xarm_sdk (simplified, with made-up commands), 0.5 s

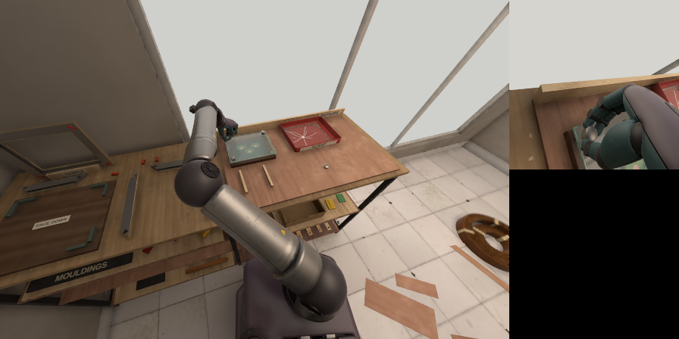R 677 254 67, -2 2 -100, 85 -53 -3, 10, tips 15 33 124, 24 59 125, 6 57 125, -10 43 56, -22 42 51. Base. Camera 19 153 609, 64 -3 -77, -5 -100 0
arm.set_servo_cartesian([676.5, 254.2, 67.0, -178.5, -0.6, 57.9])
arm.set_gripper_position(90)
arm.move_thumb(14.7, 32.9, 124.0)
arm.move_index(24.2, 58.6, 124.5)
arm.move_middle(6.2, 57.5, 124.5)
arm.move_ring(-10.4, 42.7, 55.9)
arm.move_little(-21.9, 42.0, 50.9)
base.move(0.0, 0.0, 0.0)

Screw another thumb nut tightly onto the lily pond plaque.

arm.set_servo_cartesian([676.6, 256.9, 67.3, -180.1, 0.3, 15.7])
arm.set_gripper_position(0)
arm.move_thumb(14.8, 35.9, 123.6)
arm.move_index(23.7, 56.6, 124.2)
arm.move_middle(6.4, 56.6, 124.7)
arm.move_ring(-10.6, 42.4, 55.9)
arm.move_little(-21.3, 41.2, 51.1)
base.move(0.0, -0.1, 0.0)
